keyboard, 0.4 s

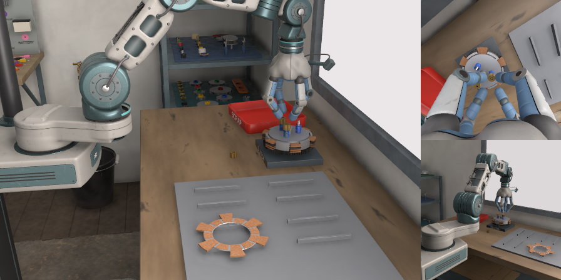R 196 443 1173, 0 100 0, -93 0 -37, 31, tips 0 -25 158, 25 0 157, 0 25 157, -25 0 157. Base. Camera 582, -1 41 91, 100 2 0

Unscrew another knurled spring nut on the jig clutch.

> a1
